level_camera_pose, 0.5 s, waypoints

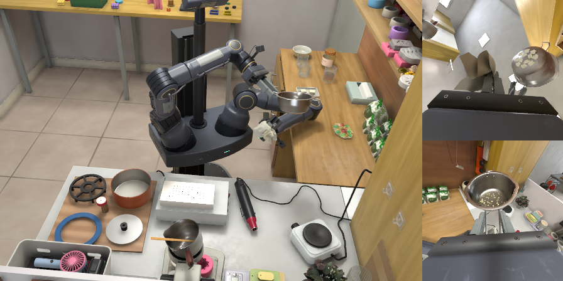R 254 766 1190, 66 42 -62, -54 -30 -78, 33. L 253 899 1155, -18 -67 -72, 68 -61 41, 2. Base. Camera 1165, 2 65 76, 100 -3 0
R563692547566542438446470422033 L563725539482433428568439541002 B500500500

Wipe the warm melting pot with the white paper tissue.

R563691547566542438446470422020 L563725539482433428568439541005
